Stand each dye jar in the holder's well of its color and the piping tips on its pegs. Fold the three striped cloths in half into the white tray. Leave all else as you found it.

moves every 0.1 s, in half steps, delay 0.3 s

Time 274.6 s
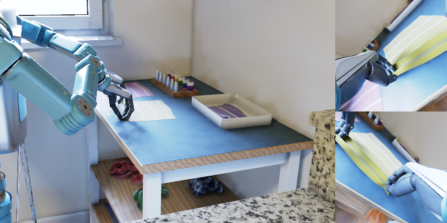C518 R464619612505600502595495529000t517543622i523554625m504553624e438592533 L452619662504600501406504466001t516456621i521440624m504439624e370558697

hold
hold
Li499515495m500502500
hold
Lt502485493
Lt502484493i500515494m500503499
hold
hold
Lt502483492i499516494
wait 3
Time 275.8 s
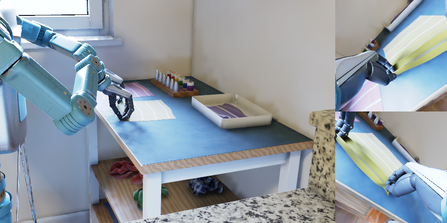C518 R464619612505600502595495529000t517543622i523554625m504553624e438592533 L452619662504600501406504466000t516455621i520441625m504445623e370558697

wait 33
R502508499 L496506501
R502502499 L496500501e504492501
R504492501 L498492499m501503499
R506482502e513488506 L498480499
R508470502 L502468501
R510462503501500496500 L504462501501502496500
R515452507502500492500 L510454503504502493500
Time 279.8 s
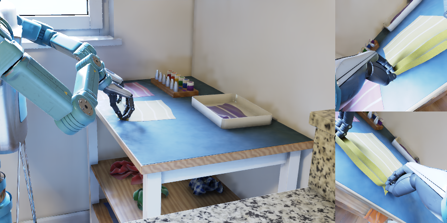C518 R464617612504600501595495529000t517544622i523555625m504553624e439591534 L452617661503600501406503466000t516455621i520442625m504444623e370557698

R519446508503500489500 L511448503505502489500
R520442508504500487500e531462507 L516444503504502487500
R521442506502500486500e536456505 L516444503504504487500
R524442505502500486500e527462506 L517442505504504487500
R521442506503500489500e519472508 L516442503504502487500
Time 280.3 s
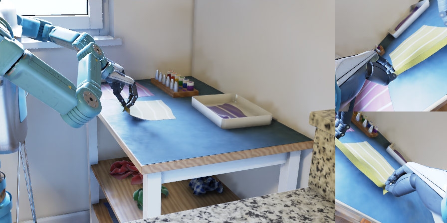C518 R468605614512599504595488529000t517544622i523555625m504553624e444585536 L455605662510599504406511468000t516455621i520442625m504444623e369553699

R519440506503500489500e516472509 L516440503504502487500
R520440504503500489500 L518440501504502487500
R520440504504500487500 L518438501504500487500
R518440501504500487500e522462503 L517440499503500489500
R518440501503500489500e530452499 L517440499503500489500
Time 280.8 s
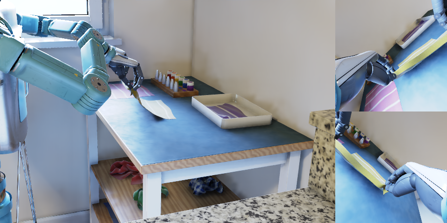C518 R475589615523597506593476529000t517544622i523555625m504553624e450576538 L459589663522597507407523471000t516455621i520442625m504444623e369549700

R519440499503500489500e526454497 L517440499503500489500
R519440499503498490500 L516440501503500489500
R517438499503498490500 L517440499503500489500
R518442495503500489500 L518442495503498490500
R520444489503500489500 L520444489505498491500e528482496
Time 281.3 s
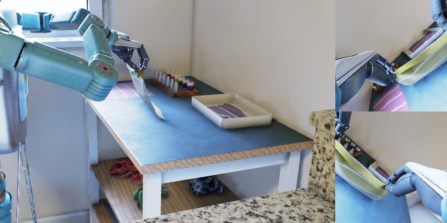C518 R480573616533594510589465528000t517544622i523554625m504553623e455566538 L464573663532594510410534472000t516455621i520442625m504444623e372546700

R523450480503500490500 L523450480505500491500
R523456472504500493500 L524456470502500492500
R524464463502500494500 L524464463502500494500
R523472457501500496500 L523472457502500494500
R524478455501500496500e515488457 L522480454
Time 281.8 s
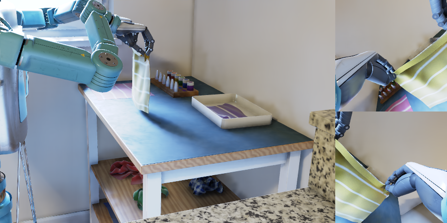C518 R486558612541590513586457527000t516544622i523554625m504553623e459560536 L470559659540591513414542472000t516455621i520442625m504444623e380542698

R522482456e517480451 L522482456501500498500
R518484462e516474453 L520484462501500498500
R514488469e511484464 L516488469501500498500
R510492480e507492477 L510492480
R506496487500500500500 L506496487
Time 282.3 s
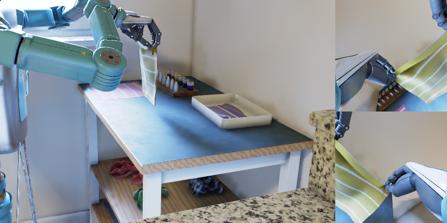C518 R491552601544589514585454527000t516544622i523554625m504553623e463556525 L476553648542589514415545472000t516455621i520442625m504444623e393541692

hold
R501498498
hold
L500500500
hold
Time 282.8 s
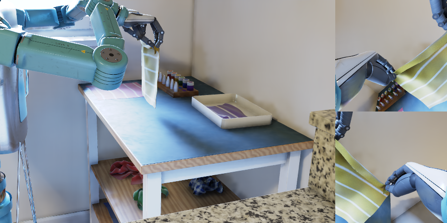C518 R493551598544589514585454528000t516544622i523554625m504553623e464555521 L477551645543589514415545473000t516455621i520442625m504444623e396540690

hold
hold
hold
hold
hold
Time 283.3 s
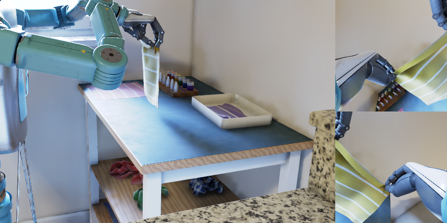C518 R493551598544589514585454527000t516544622i523554625m504553623e464555521 L477551645543589514415545473000t516455621i520442625m504444623e396540690

hold
hold
hold
hold
B503500500
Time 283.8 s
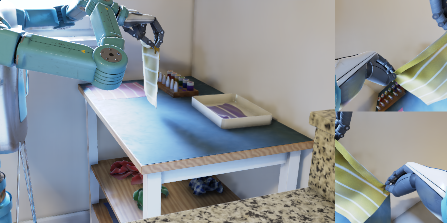C518 R493551598544589514585454527000t516544622i523554625m504553623e464555521 L477551645543589514415545473000t516455621i520442625m504444623e396540690

B513501500
B527501500
R508504502500500500500 B541502500
B551502500
B556502500
